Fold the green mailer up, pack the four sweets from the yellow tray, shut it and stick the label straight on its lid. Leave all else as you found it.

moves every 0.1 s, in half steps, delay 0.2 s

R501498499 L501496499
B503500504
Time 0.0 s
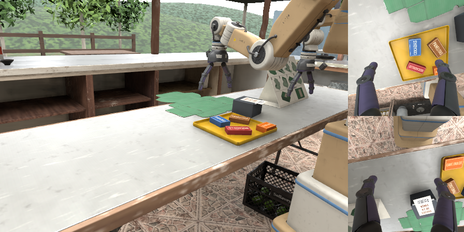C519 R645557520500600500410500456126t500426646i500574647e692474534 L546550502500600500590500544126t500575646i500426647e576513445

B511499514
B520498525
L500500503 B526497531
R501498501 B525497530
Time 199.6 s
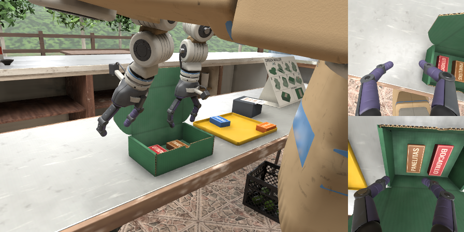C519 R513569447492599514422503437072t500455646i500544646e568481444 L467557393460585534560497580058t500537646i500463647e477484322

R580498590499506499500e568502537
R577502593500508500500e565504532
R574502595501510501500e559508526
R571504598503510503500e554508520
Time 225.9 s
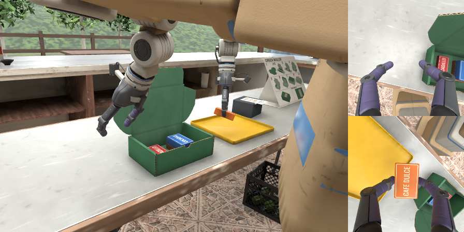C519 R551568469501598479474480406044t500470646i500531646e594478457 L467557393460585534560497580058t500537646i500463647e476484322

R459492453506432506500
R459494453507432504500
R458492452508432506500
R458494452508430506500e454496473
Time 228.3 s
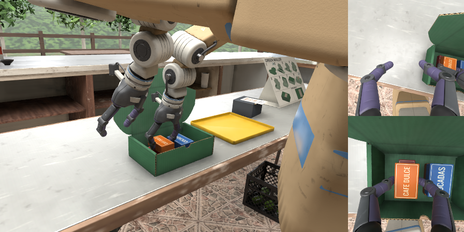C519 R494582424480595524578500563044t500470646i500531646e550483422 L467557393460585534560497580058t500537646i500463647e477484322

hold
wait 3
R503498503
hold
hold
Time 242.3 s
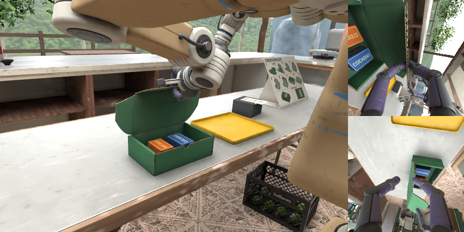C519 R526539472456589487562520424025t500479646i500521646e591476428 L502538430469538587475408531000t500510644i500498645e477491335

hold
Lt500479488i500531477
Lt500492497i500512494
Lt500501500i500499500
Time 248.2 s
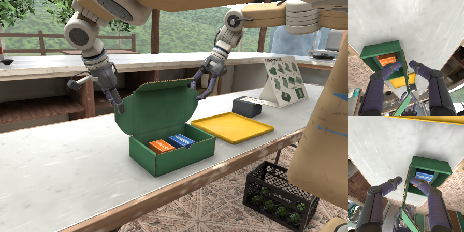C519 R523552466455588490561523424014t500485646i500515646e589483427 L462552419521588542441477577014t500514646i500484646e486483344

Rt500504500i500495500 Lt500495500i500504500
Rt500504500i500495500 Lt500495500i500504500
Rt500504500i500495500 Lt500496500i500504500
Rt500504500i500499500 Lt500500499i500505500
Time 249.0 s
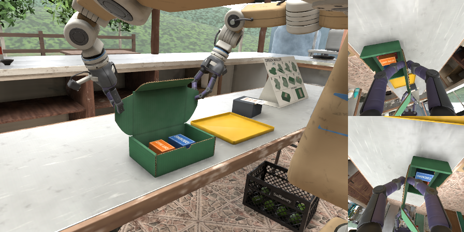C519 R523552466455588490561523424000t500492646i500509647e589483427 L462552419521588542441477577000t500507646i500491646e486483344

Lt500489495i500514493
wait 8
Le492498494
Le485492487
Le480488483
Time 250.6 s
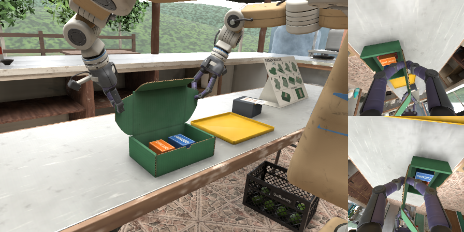C519 R523552466455589490561522424000t500492645i500507646e589483427 L462552419521588542441477577000t500506645i500491646e482479341

Re524488519
hold
Re513488507
R507496493500504503500 L506498492501496499500
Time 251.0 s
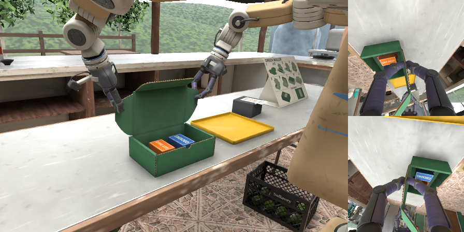C519 R523552466455589490561523424000t500492645i500507646e595479432 L463552419521588542441477577000t500506645i500491646e481479340

R511498486499518504500 L510500487503484497500
R513498482496532507500 L516500482504468496500
R514498478494542508500 L520498478506456492500
R513498473491552508500 L524500479507446490500e452510440
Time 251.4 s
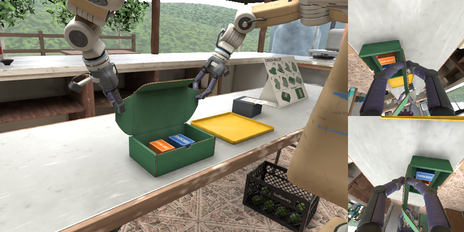C519 R524552465452588493554523419000t500492645i500507646e602476436 L463552418518588545435477572000t500506645i500492646e479478338

R510500465490566510500e544512519 L531500480509434489500
R506498460490576513500 L538498485511424486500
R500498455489582514500t500511495i500486494 L544498490510420485500
R492498455484584513500 L545498498506418483500
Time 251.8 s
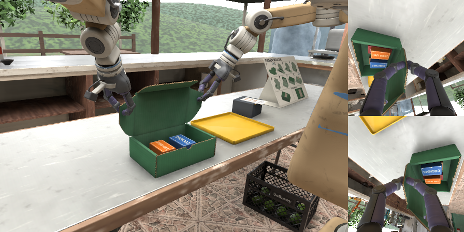C519 R526553461448585507521521404000t500492646i500506646e615478442 L466553415505585553412479543000t500506645i500492646e467479324

R486498457484582510500 L545498506504418482500
R483500460484580507500 L544498510506418483500
R479498464484576507500e409496453 L539498512504422484500e560496576
R478498472483570506500e411492447 L532498513502432484500e563492573
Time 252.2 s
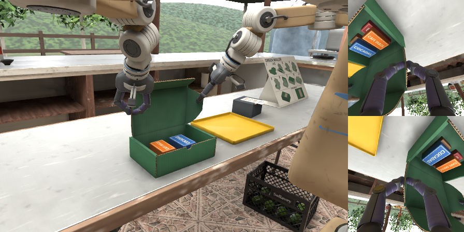C519 R525553454452582530462511408000t500491646i500506646e611481441 L473553414483583553402489485000t500506646i500492646e468483326

R480498477486556503500 L525498514500444486500e562496563
R487500479490544501500 L524500510500456489500e550500549
R499506479496526501500 L523504500501474496500e531502529
R509510477501510504500e493520496 L520510489503490500500e511500509
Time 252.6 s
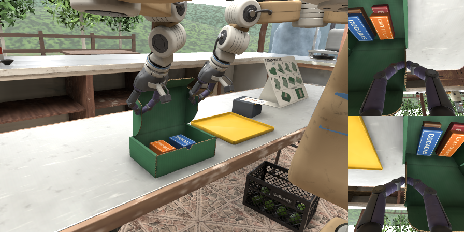C519 R521553449467585542420499440000t500492646i500506646e595480432 L480553416467585542423501437000t500506645i500492646e480483339

R517516475504502504500 L521516479504498504500e500500500
R517522475508500506500 L521520476508500509500
R519526476515500510500 L519524476515500513500
R519528476521500516500 L519528476521500516500
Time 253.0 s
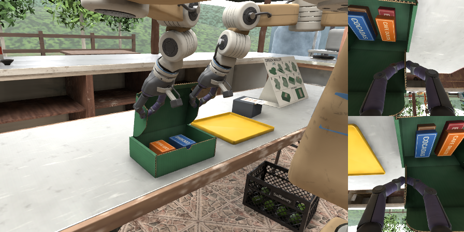C519 R522555445468584545416497447000t500492646i500506647e593483430 L483555415464584541428503431000t500506645i500492646e483483341

R519532479524500519500 L517530478524500519500
R519536479525498520500 L519534479524502521500
R519538482527496519500 L516536482522504523500
R516538485528494517500 L513536482522506523500
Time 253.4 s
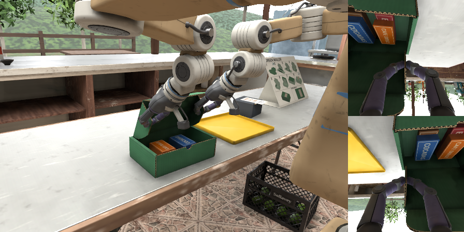C519 R526560441459571557416495446000t500492645i500506647e594489431 L486560410454571554427505431000t500506645i500492646e481489340

R514534486525496514500 L511532483521506521500
R513530487523496512500 L509526486517504520500
R509524492520496509500 L507520490513504516500
R509520494517496506500 L506516492510504513500
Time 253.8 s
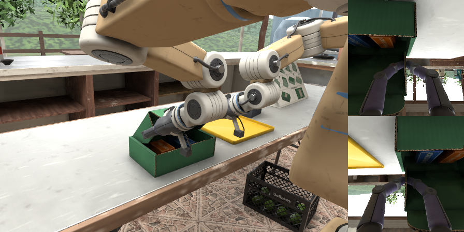C519 R528567438449554567418495442000t500492645i500506647e594499428 L488567407447554566424505435000t500506645i500492646e483498339

L504506493
hold
R503500497500500500500 L503498497501500501500
hold
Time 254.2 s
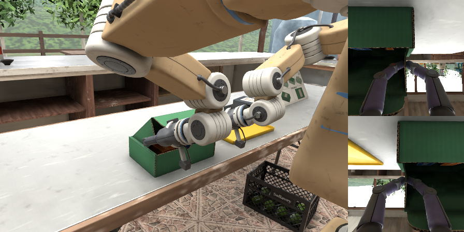C519 R529570438446545571420497440000t500492645i500506647e593504426 L488570406444546569423503436000t500506645i500492646e485501340

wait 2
Lt500493497i500509496
Lt500498499i500502499
Lt500502500i500499500
Lt500504500i500497500
Lt500504500i500495500
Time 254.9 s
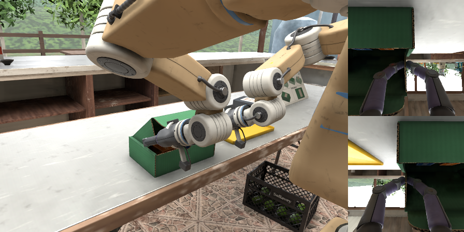C519 R529570438445545571420496440000t500492645i500506647e593504426 L488570406444545570423503436000t500507646i500491646e485502340

Li500497500
hold
Lt500500499
hold
hold
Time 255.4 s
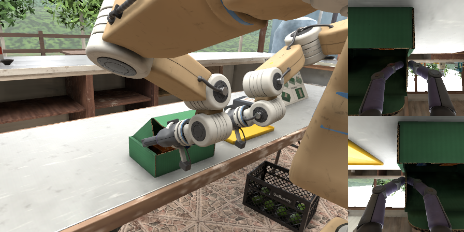C519 R529570438445545571420497440000t500492645i500506647e593504426 L489570406444545570423503436008t500512645i500487646e485502340

L507492493
L519484479499502499500
L522480465e476558453
L507480456t500499500e469556443
L483486452t500501500e462522447
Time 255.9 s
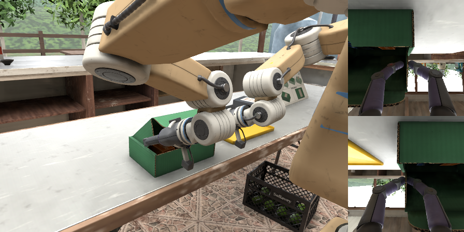C519 R529570438445545571420497440000t500492645i500506647e593504426 L490569404445546570422503437009t500512645i500487646e484504338

L455490446503500503500i500499500e454466464
L441494446t500502501i500501500e456432484
L456494464i500511497e475448497
Rt500505497i500481491e494490497 L480496483i500523494e492478500
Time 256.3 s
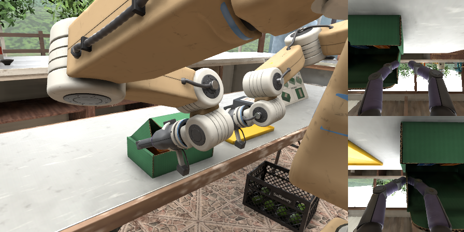C519 R529570437445545570420496440000t500494645i500508647e593504426 L487567395445546570422503437019t500513645i500477649e476510327

Rt500502498 Li500531492e499494499
Rt500502499 Li500536490
Li500540487
Ri500478490 L493492496496500499500t500512500i500532488
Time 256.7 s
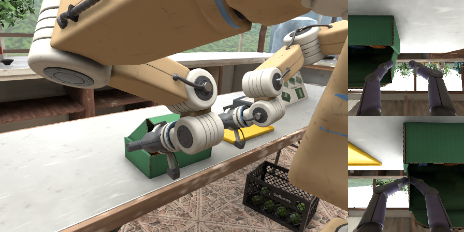C519 R528570437445545570420496440000t500497643i500512648e592504425 L482567391446545571422503438035t500514646i500463651e473503327

Rt500501500 L486480497487510493500t500524500i500520489e494392528
L473466496479518490500t500525500i500515490e502312537
Rt500504498i500478489 L472458500472526486500i500486500e503292503
L477454505468534484500i500478505e482348448
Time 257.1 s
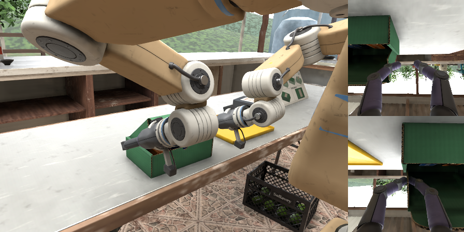C519 R529570437445545570420497440000t500495644i500510648e592504425 L480565391451551571419502442031t500531647i500484642e472496329

R504498499501500499500t500506497 L486448511468540481500i500480505e464404412
Ri500481490 L493442515468550481500e460444402
L503436520468560484500e470466418
L517430526469570488500e482482448
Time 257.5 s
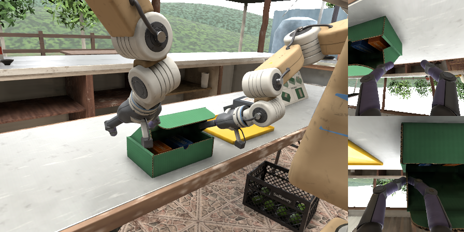C519 R529570437445545571420497440000t500494644i500509647e592504426 L476557393474570566407501463063t500542646i500462646e469464322

L535430530473574493500e494498486
L555442536479580501500e512496527
L573460543487584515500e535484561
L590474552496586527500e554476584
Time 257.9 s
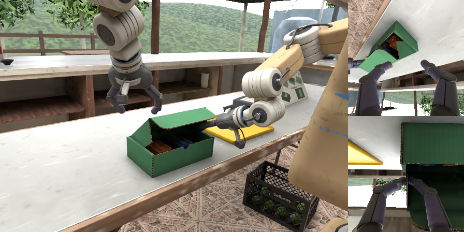C519 R529570437445545571420497440000t500494644i500509647e592504425 L482544398509583555401504511066t500542646i500460647e465459311

L604488560501584530500e568482595
L601504566503568525500e574496595
L584530569501550521500
L555546558500530514500
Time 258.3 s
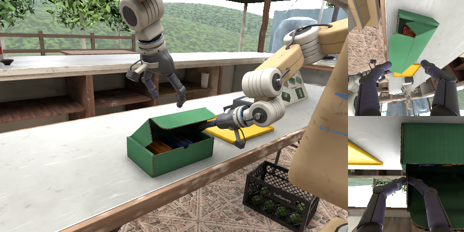C519 R529570437445545571420497440000t500494644i500509647e592504425 L501541409523588542425489565066t500542646i500460647e475455326

L522550534e528552546
L501538510e501546518
L497520500501498501500
hold
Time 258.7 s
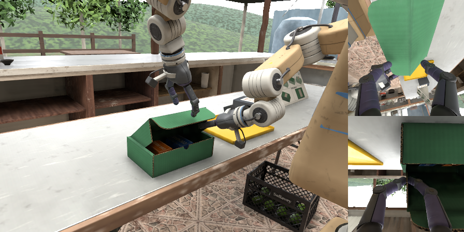C519 R529570438445545570420497440000t500494644i500509647e592504425 L510549418523590536440484578066t500542646i500460647e487461341

Rt500506498i500480489
hold
hold
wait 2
L501498501
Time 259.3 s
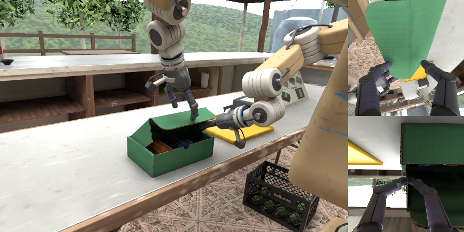C519 R529570438445545571420497440000t500494645i500508647e592504425 L510552419522590537440483578066t500542646i500459647e486464341

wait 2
L503498497
Rt500505498i500484492
Rt500502499i500494497
Rt500499500i500501500
Rt500497500i500503500
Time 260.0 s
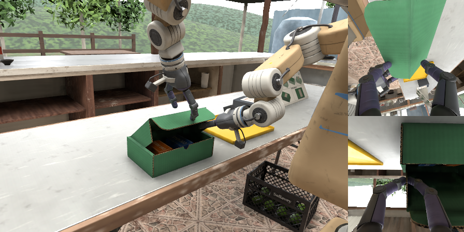C519 R529570438446545571420497440000t500494645i500509647e592504425 L510552419522590537440483578066t500542646i500459646e487464341

Rt500495500i500504500
Rt500493500i500505499
Rt500495501
Rt500497501i500502500 Li500499501
hold
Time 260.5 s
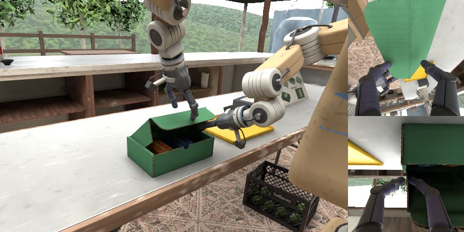C519 R529571438446545571420497440008t500489645i500513647e592504425 L510552419522590537440483578066t500542646i500459646e486464341

Ri500499500
R501494493
R509488475e521542499
R516478459e552594493 Li500500499
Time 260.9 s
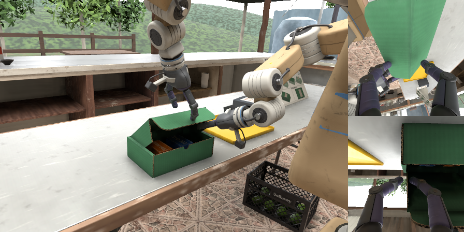C519 R529570438446545571420497440013t500486646i500515647e592504425 L510552419522590537440483578066t500542646i500459647e487464341

R529478475501502501500e562586498
R538482499e556544512
R555488525e556494537
R570492543e559462557
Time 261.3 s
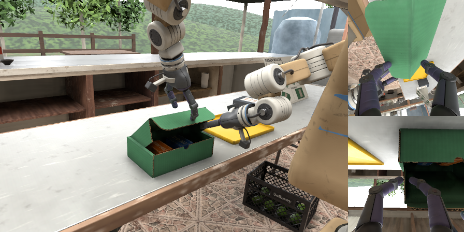C519 R531568433446546570420497440013t500485646i500515647e602519425 L510552419522590537440483578066t500542646i500459647e486464341

R556494534e539458546
hold
R504496499
hold
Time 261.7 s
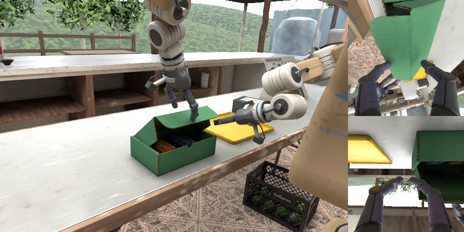C519 R543567440446545571420497441013t500485646i500515647e613516433 L510552419522590537440483578066t500542646i500459646e486464341

hold
hold
Li500501501
R501494496
hold
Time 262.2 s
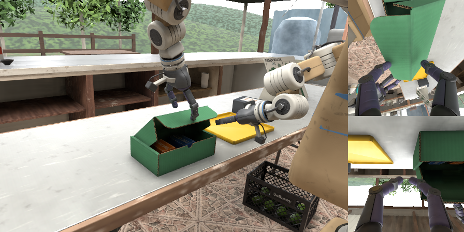C519 R544567440446545571420497441013t500485646i500515647e613515433 L510552419522590537440483578066t500542646i500459646e487464341

hold
hold
R503480509496490487500t500489500i500510500
R501462521493476473500t500484500i500515500e509398547
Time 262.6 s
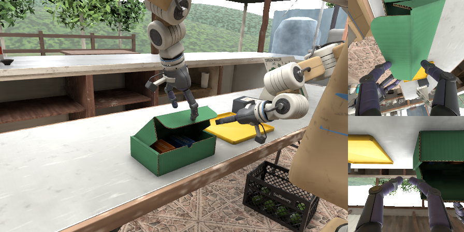C519 R544567440446545571420497441013t500485646i500515647e614515433 L510552419522590537440483578066t500542646i500459647e487464341

R501454527490466465500i500514500e521344558
R498452524492458460500e538346547
R496450518492450460500 Li500500499
R490456521499442459500
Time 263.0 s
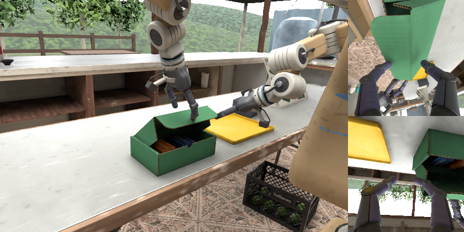C519 R544561445444558559432508428041t500470646i500528647e616499441 L510552419522590537440483578066t500542646i500459647e487464341

R484464527510432459500
R479474530522426462500
R474480531529422466500
R471486531534420469500
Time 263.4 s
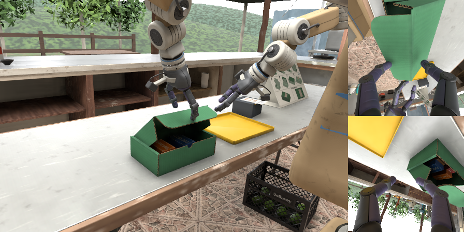C519 R542555449444572540466524409044t500469646i500530647e626479445 L510552419522590537440483578066t500542646i500460646e486464341

R469488528538420473500e480476494
R464490527544416476500e469476491 Li500499501
R463492522547416479500e461478488
R462494518551420481500e452482485
